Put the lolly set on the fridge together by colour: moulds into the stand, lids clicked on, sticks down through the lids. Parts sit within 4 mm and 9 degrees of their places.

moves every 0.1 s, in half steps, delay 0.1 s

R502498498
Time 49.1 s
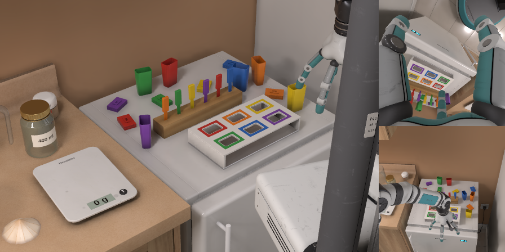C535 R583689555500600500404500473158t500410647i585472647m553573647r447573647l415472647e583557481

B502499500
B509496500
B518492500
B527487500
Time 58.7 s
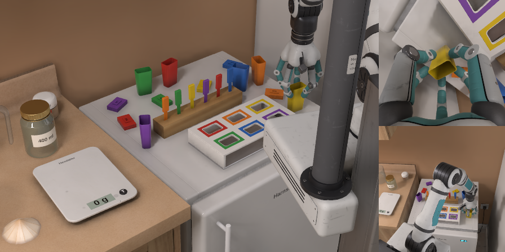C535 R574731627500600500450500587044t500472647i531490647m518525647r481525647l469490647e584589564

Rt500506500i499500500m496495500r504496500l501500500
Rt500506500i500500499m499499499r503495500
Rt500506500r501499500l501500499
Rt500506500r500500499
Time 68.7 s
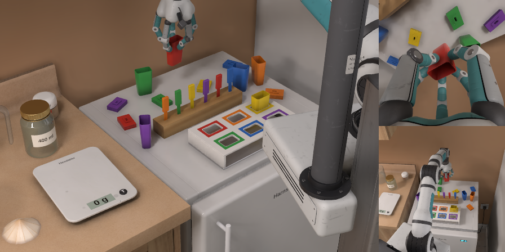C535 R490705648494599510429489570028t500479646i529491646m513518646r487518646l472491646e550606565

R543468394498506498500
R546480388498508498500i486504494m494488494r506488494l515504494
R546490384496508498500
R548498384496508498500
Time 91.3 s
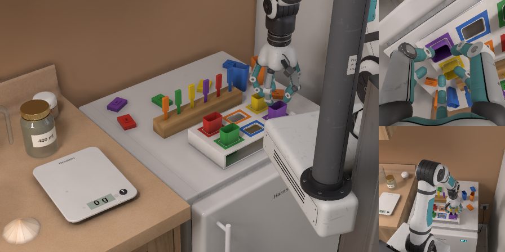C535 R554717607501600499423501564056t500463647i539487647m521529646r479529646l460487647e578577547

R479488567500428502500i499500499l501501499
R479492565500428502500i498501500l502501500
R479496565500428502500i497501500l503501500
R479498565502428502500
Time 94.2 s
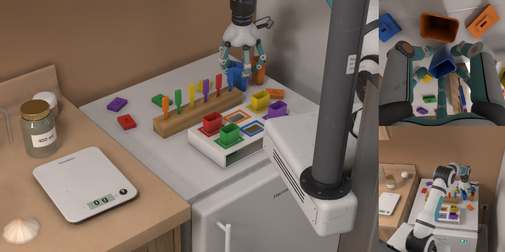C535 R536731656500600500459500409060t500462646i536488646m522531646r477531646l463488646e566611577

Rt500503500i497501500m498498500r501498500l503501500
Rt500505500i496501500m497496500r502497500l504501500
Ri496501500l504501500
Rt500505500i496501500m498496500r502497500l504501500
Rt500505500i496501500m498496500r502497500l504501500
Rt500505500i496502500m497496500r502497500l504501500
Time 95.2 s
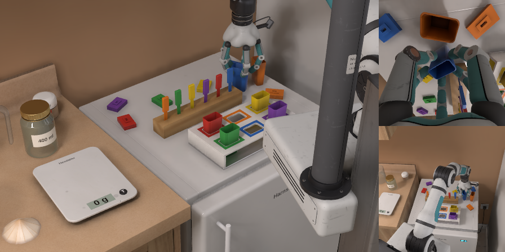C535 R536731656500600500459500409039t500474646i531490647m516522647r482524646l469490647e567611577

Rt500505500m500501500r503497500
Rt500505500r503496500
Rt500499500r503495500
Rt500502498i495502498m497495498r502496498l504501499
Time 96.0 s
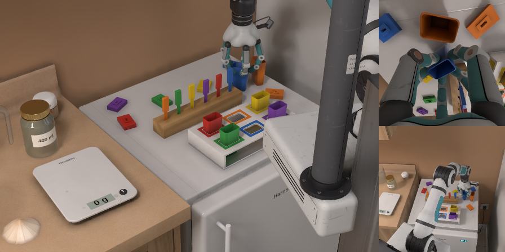C535 R536731656500600500459500409029t500479646i529491646m513519645r487520645l471491646e567611577

R502458494500504500500r506489494
R503418486500510500500i486503494
R503394470502524500500
R507398446500544500500
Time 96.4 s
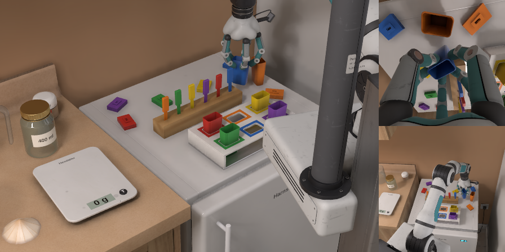C535 R536720654500600500454500411029t500479646i529491646m513519645r487519645l471491646e568601571

R507418430500560500500
R506442422498568500500
R506464420498570502500m495489495r506490495
R506480420498570502500
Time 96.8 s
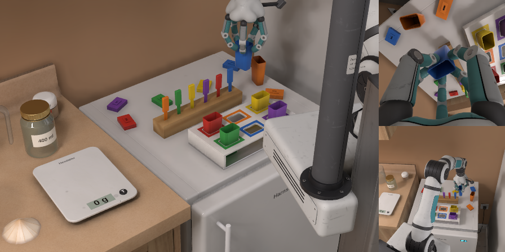C535 R537704639500600501420500440029t500479646i529491646m513519645r487519645l471491646e572586557

R508490418498570500500
R508496418500570500500
R506500418500570500500
R506502418498570500500i486502495r505489495l513502495
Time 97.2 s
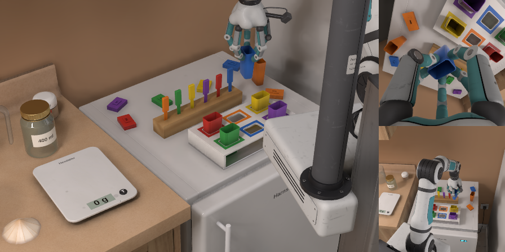C535 R538703622500600501401500487029t500479646i529491646m513519645r487520646l471491645e574578546

R508506420498570500500
R508508420500570500500
R508514418500570502500
R506518418498570502500
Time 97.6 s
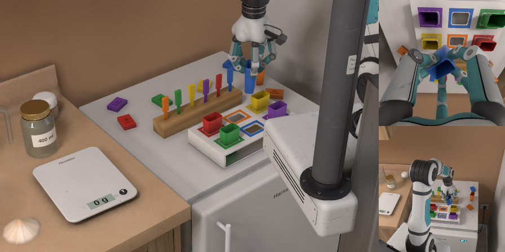C535 R539704605500600501408500538029t500479646i529490646m513519645r486519646l471491646e576573537

R506528426498566500500
R505538434498558500500
R506542452500542500500
R505538474500522500500
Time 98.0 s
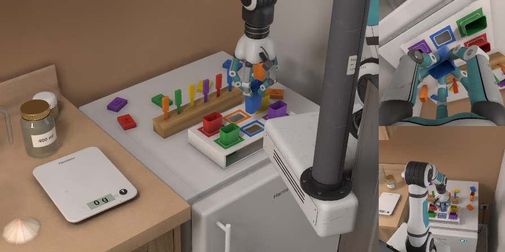C535 R540712590500600500434500575029t500479646i529490646m513519645r486519646l471491646e575572534

R502526490500508502500
R502510496
hold
R502498498500500500500i486503494m495489495r504489495l514502495
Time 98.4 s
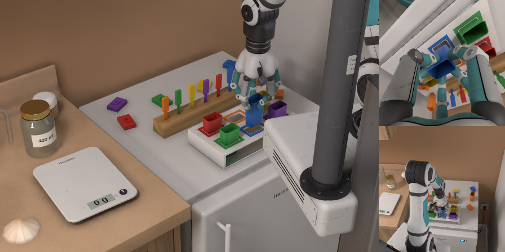C535 R540716588500600501439499579029t500479646i529490646m513519645r486519646l471491646e574573535

hold
hold
R502518500496502500500
R502538500494502498500
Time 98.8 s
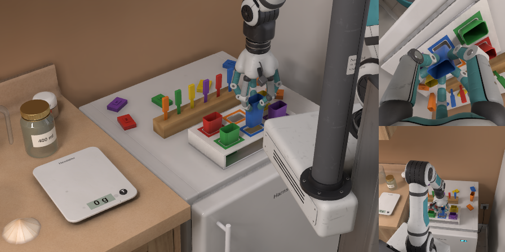C535 R540717588500600500439500579029t500479646i529490646m513519645r486519646l471490646e573574537

R502552500
R502552500
R502542498
R502528498
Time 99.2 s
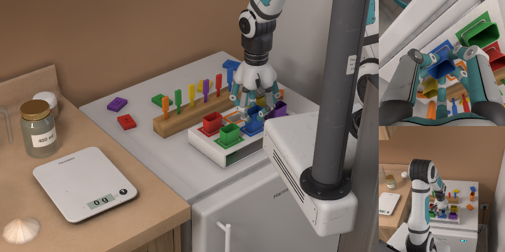C535 R540728588501600498440503580029t500479646i529490646m513519645r486519646l471490646e568579545

R502512498i485502494m496489495r504490496l514502494
hold
hold
Rt500508497i489501496m498492497r503493497l511502496
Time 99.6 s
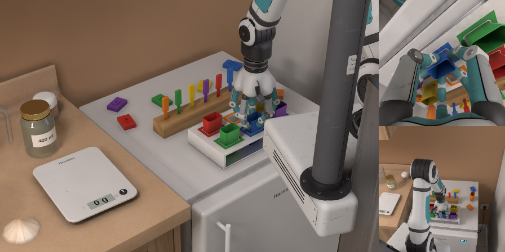C535 R540730588501600498440502580030t500478647i529490646m513519646r486520646l470490646e567580546

Rt500503499i496501499m499497499r501498499l504501499
R502498498t500500499i501500500m500501500r500501500l499500500
R502496498t500500499
Rt500499500m501500500r499500500
R502492498t500499500i500499500m501500500r499500500l500499500
R502476498t500497500i503499500m502502500r498502500l497499500
R504458504500498502500t500491500i507498500m505506500r495506500l493497500
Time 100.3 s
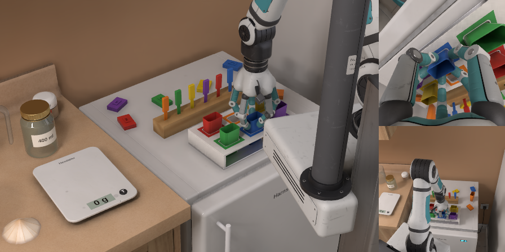C535 R539729588501600498440502580033t500476646i531490646m514520646r485521646l469490646e568579544

R508442534500484502500t500487500i510497500m507509500r494509500l489497500
R513438571500466500500t500488500m507509500r494508500
R517454603500452500500l495499500
R520478621502444502500i501500500r498503500l499500500
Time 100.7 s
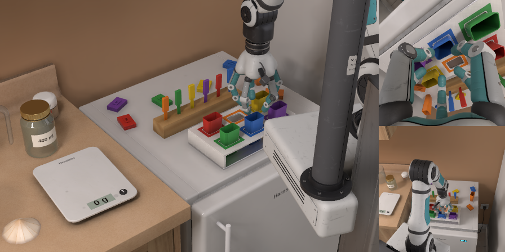C535 R541717598501600498427502568057t500463646i540487647m521529646r479529646l459487646e573577544

R522496627502440502500i499501500l501500500
R520502627502440500500i498501500l502501500
R520506625502440500500i497501500l503501500
R522510625502440500500i497501500l503501500
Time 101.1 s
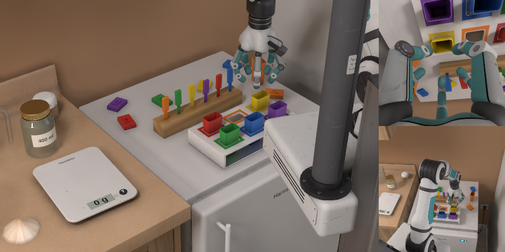C535 R545717626500600498405501531061t500461646i539487647m523531646r478531646l459487646e573587559

R522512627502438500500l503501500
R520514625504440502500
R516516613504446502500
R515516595502454500500
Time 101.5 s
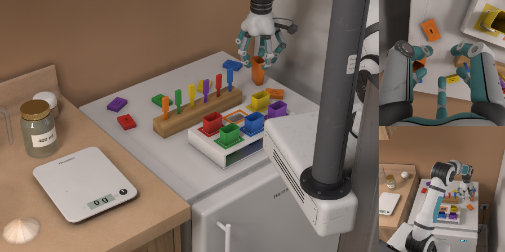C535 R549720653500600499401500487061t500461646i537488646m523531646r478531646l462488646e574602574

R511518565502468500500
R508520534502482500500
R503512512
R500502502502498500500
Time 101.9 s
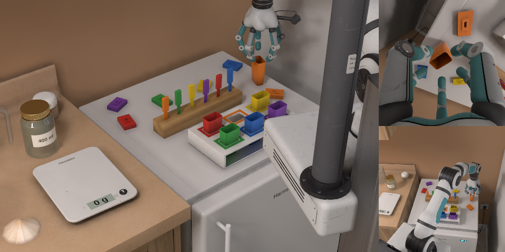C535 R551724665500600499406500467061t500461646i537488646m523531646r478531646l463488646e574611580

R500496498
hold
R502500498
R500514498
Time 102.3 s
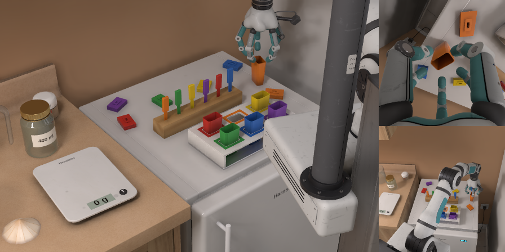C535 R551724665500600500406500466061t500461646i537488646m523531646r478531646l463488646e574611579

R498528498
R500532498
R502526498
R502514496
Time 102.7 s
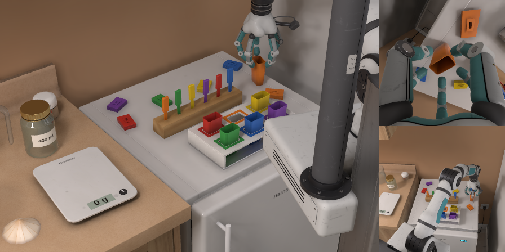C535 R550730665500600500406500466061t500461646i537488646m523531646r478531646l463488646e573615581

hold
hold
hold
Rt500503500i497501500m499498500r502498500l502500500
Rt500505500i496501500m498497500r503496500l504501500
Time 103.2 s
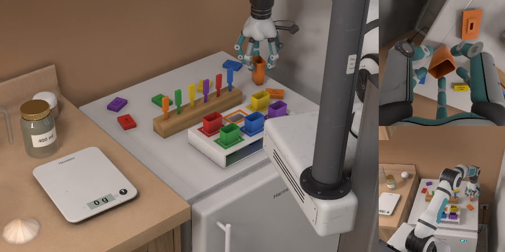C535 R550731665500600500406500466060t500462646i536488646m522531646r478531646l463488646e573615581

Ri495501500
Rt500505500i495501500m498497500r502496500l504501500
Rt500504500i496501500r502496500l504501500
Rt500504500i496502500m498497500r503496500
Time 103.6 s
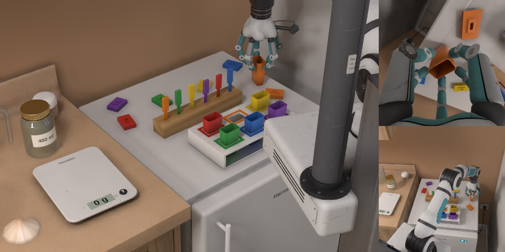C535 R550731665500600500406500466049t500468646i531490647m520528646r481526646l468489646e573615581

Rt500504500i496502500m498497501r503497500l503501501
Rt500504500i500501500r503497500l499500500
Rt500504500i500499500m498497500r503496500l499500500
Rt500504500m497496500
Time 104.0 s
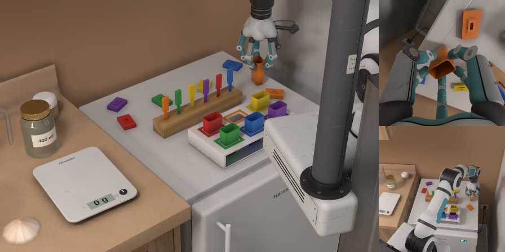C535 R550731665500600500406500467040t500473646i530491647m518525647r484522647l468490647e573615581

Rt500504500m497496500r503496500
Rt500504500m497496500r503496500
Rt500504500m497496500r503496500
Rt500499500m497496500r500500499
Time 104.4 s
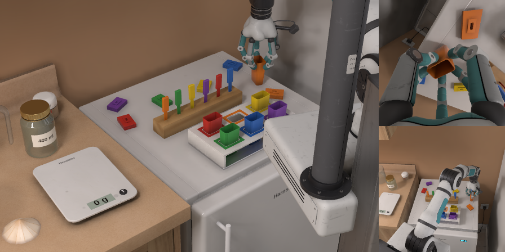C535 R550731665500600500406500466032t500477647i530490647m515520647r487519647l467490647e573615581

Rt500502499i497502499m498498499r502497498l503501499
Rt500506497i491504496m495494496r505492495l508503497
Rt500511495i486505494m493490494r508488494l514504495
Rt500512495i485504494m492488493r509487493l515505495
R502494498m493488493l514504494
